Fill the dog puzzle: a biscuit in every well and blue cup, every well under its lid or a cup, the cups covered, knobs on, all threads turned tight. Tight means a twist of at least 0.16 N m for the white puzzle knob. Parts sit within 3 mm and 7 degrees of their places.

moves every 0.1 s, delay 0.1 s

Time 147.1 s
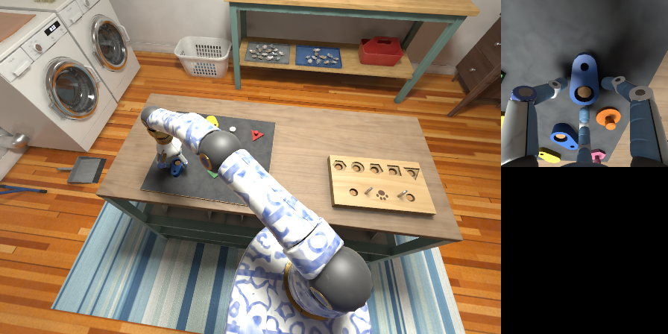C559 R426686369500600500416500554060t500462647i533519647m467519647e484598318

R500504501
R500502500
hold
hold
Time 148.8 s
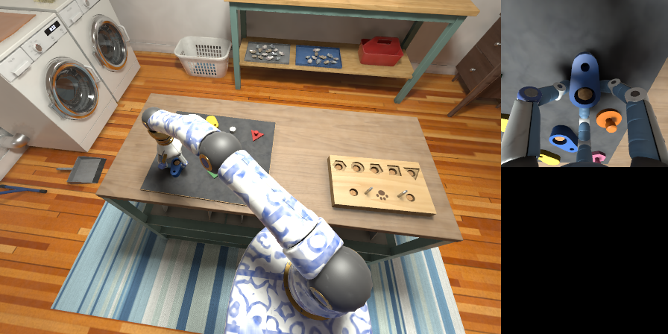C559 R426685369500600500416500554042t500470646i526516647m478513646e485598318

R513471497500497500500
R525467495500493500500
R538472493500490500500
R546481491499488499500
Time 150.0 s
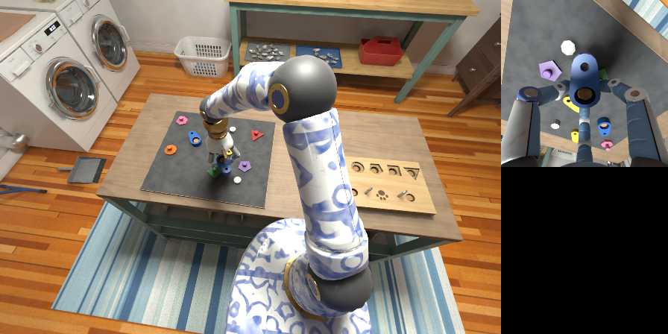C559 R478666359499600501401499511042t500470646i526516647m478513646e519553313

R554498490500487499500
R554499490500487499500
R553499489499486499500
R552499489499486499500
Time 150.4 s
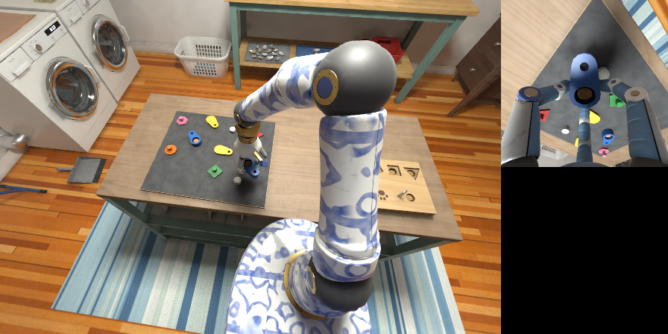C559 R504665354499600500401500488042t500470646i527516647m478513646e536544307

R553500490500487499500
R553500490500487499500
R553500490499487499500
R553500489499487499500
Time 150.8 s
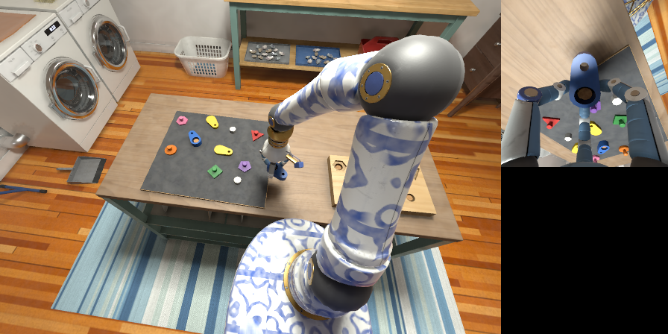C559 R525664350500600501405500470042t500470646i527516647m478513646e545541302

R553500489500487499500
R553500489500486499500
R552500490500486499500
R552500490499487499500m525485486
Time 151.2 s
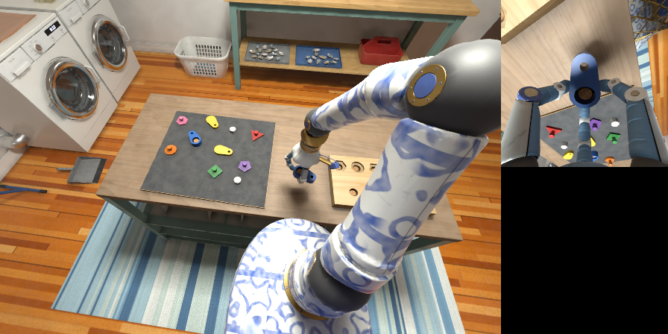C559 R550664344500600501414500449042t500470646i527516647m478513646e559538294

R553500489499487499500
R553501489500487499500
R553501489500486499500
R553501489500486499500
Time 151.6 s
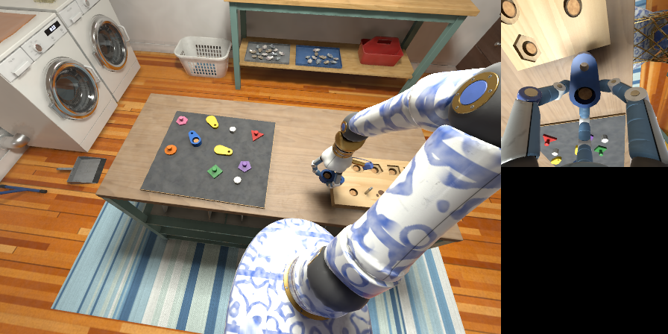C559 R573663340500600500426500433042t500470646i527516647m478513646e569538289

R552501489500487499500i470476481m524485486
R550502489500487499500
R541504491500489499500
R530505494500493499500
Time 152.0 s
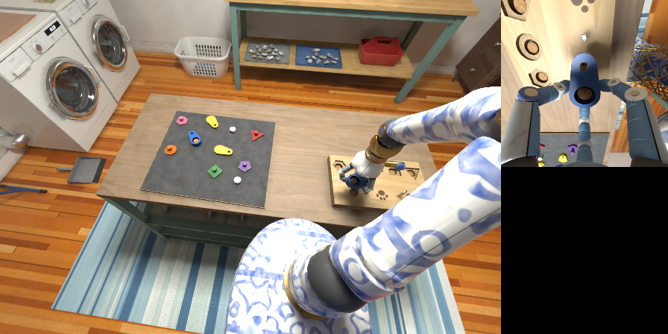C559 R592664336500600500438500421042t500470646i527515647m478513646e577540285

R516504497500496499500
hold
Rt501526489m523486487
hold
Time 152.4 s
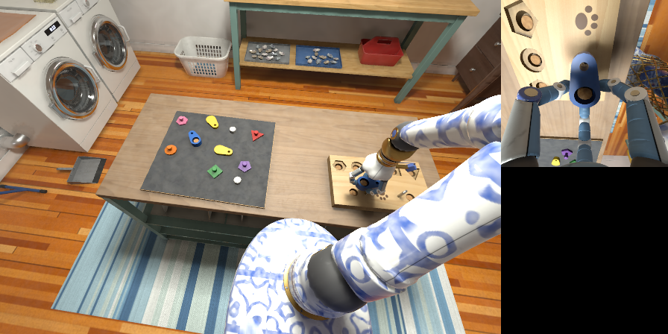C559 R598665334500600500443500418042t500470646i527515647m478513646e581542283

hold
R498504501499502499500
R497507501498504498500
R498509501
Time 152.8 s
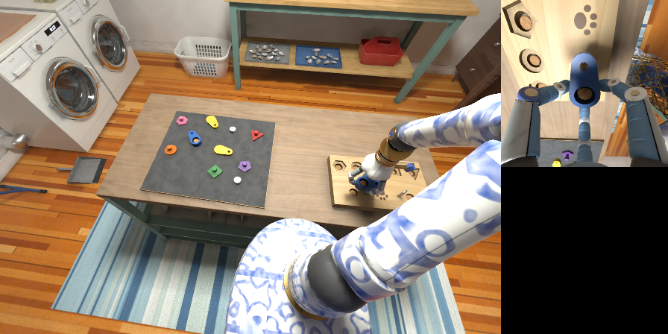C559 R598666335502600499440500420042t500470646i527515647m478513646e580542285

R499509500
R500510500
R500511500t501526489m522486488e500502505
R500510500e500502505
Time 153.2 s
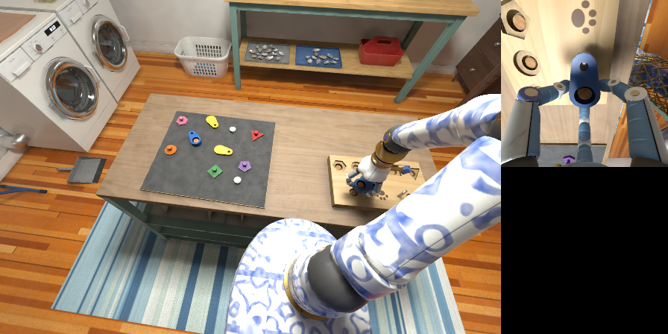C559 R598670335502600498440500420042t500470646i527515647m478513646e581544288

R500508500e500501503
R500505500
hold
hold
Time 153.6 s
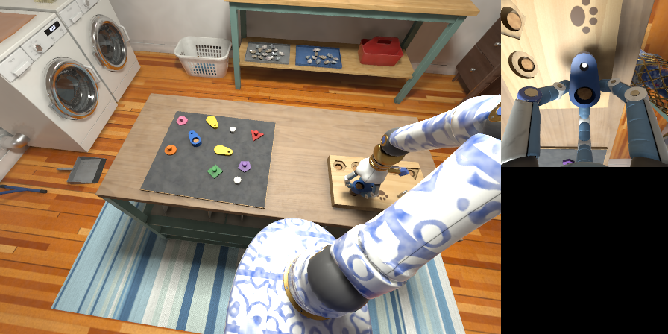C559 R598672335502600498440500420042t500470646i527515647m478513646e582545289

R500507500
R500514500
R500517500t501526488m521486488
R500516501
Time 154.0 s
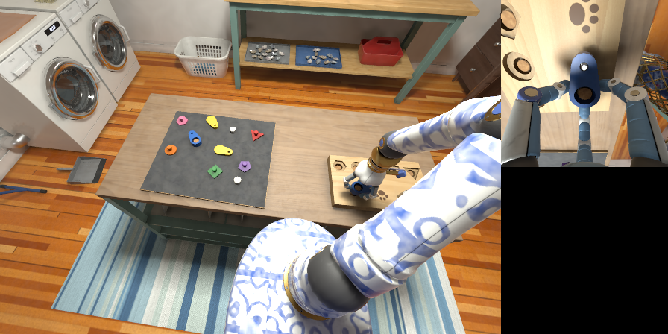C559 R598677335502600498440500420042t500470646i527515647m478513646e584547292

R500513500
R500509500t501526488i471476481m521487489
hold
hold
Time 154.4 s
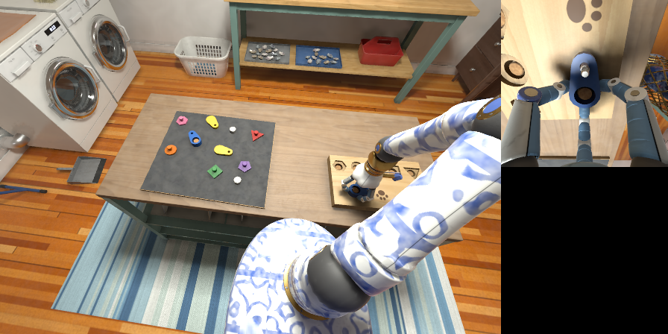C559 R598680335502600498440500420042t500470646i527515647m478513646e585549294

R500501500
hold
Rt501520492i476483488m515490493
Rt500507498i492493497m505496498
Rt500499500i501500500m499500500
Rt500499500i501500500m499501500
Rt500499500i501500500m499501500
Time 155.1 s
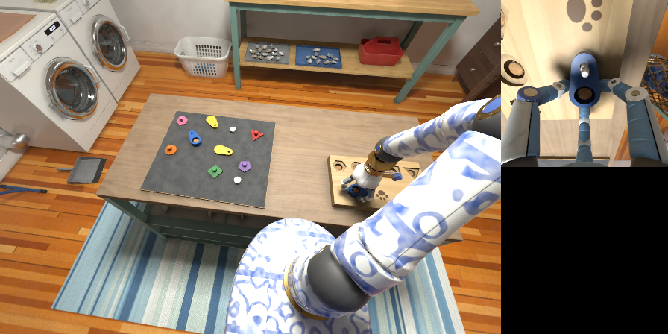C559 R598680335502600498440500420047t500467647i529517647m476514646e585549294

Rt500498500i502500500m499501500
Rt500497500i503501500m497502500
Rm498501500
Rt500499500m496502500
Rm496502500
R499500500i499500500
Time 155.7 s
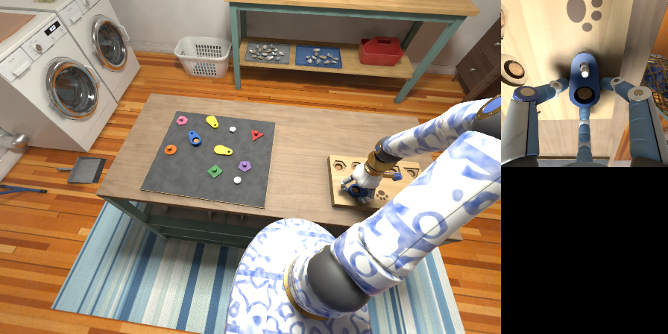C559 R598680335502600498440500420053t500464647i531518647m472516646e585549294

R498491500
R494482501
R480480504500501500500
R464483507500503501500m499501501
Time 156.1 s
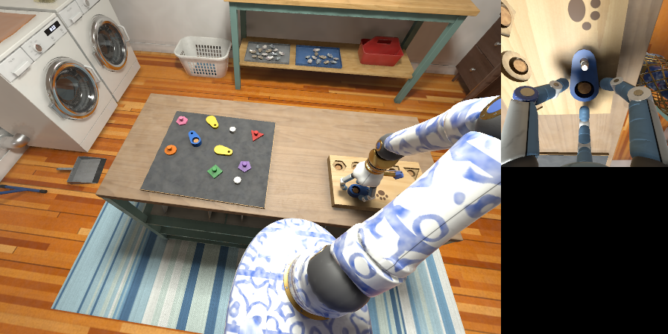C559 R596676335502600498440500420054t500464647i531518647m470517646e583547292

R452489509500503501500
R448496509500503500500
R447500510500503501500
R446501511500503501500
